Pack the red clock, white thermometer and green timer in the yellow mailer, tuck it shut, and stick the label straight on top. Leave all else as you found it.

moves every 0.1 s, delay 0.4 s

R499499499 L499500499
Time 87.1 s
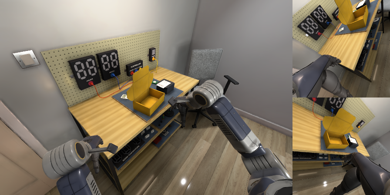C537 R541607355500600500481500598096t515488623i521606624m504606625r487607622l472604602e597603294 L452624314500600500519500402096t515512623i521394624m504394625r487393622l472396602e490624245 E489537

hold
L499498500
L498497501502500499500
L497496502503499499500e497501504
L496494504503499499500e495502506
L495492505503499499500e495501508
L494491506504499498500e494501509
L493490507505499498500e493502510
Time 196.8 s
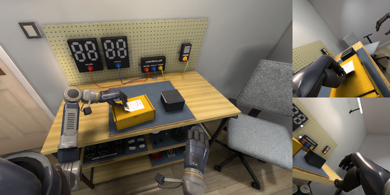C540 R548617319527553580517415550039t515520625i521574625m504574625r487574622l472576609e604618239 L472612365546586519423550461000t515460624i521449626m504447624r488445621l472450609e429626286 E517541

L507499502493500515500t500501500i500498500m500498500r500498500l500498500
L507500503493500515500t500502499i500496500m500496500r500497500l500497500
L508500503494500516500t500502499i500496499m500495500r500495500l500495500
L508501503494500516500t500505499i500487500m500492500r500492500l500487500
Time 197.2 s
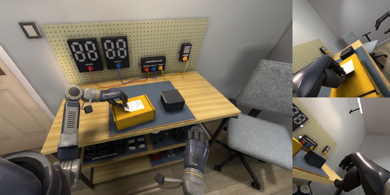C540 R548617319527553581517415550039t515520625i521574625m504574625r487574622l472576609e604618239 L472612365536592514418538458000t515463625i521449626m504447625r488445621l472450609e428624290 E517541

L508501502493500515500t500510499i500480497m500489500r500489501l500484500
L508502502493501515500t500511499i500486499r500492501
L508502502494501515500t501509499i500493500m500494501l500492500
L506502501494500515500i500500501
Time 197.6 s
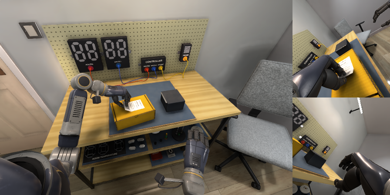C540 R548617319527553580517415550039t515520625i521574625m504574625r487574622l472576609e604618239 L474612366516599506412517456010t515468624i521445626m504442624r488440621l472444609e425616299 E517541

L505502500494500515500t501502500i500501501l500498500
L503501500494500514500t501503500i500498500m500497500r499497500l500497500
L501500499497500508500t501502501l500497500
L498501498499500503500t501505501i500494500m500495500r500495500l500495500
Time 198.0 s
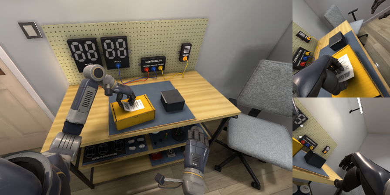C540 R548617319527553580517415550039t515520625i521574625m504574625r487574622l472576609e604618239 L476614367493600495411491456032t515479623i521431625m504432625r488432621l472431609e426608308 E517541

L497501497i500494501r500497500
L496500497t501508500i500491501m500494500r500495500l500495500
L496500497t500501500i500491501m500494500
L497501498t500501500i500490500m500495500r500495500l500495500
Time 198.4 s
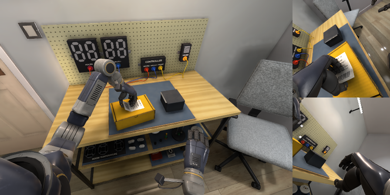C540 R548617318527553580517415550039t515520625i521574625m504574625r487574622l472576609e604618239 L476614367480597490413477457035t515480624i521431624m504429625r487428622l472427609e427603313 E517541

L497501498i500491500
L498500498i500491500
L501496499502500497500
L505493500504500493500
